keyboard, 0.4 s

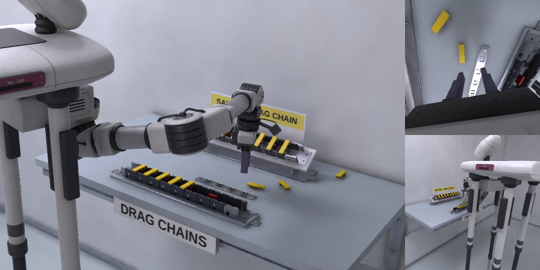R 156 741 1632, -1 100 0, -18 0 -98, 38. Base. Camera 1674, 1 37 93, 100 -4 0

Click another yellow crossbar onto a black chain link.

> d33 f21 w12 e11
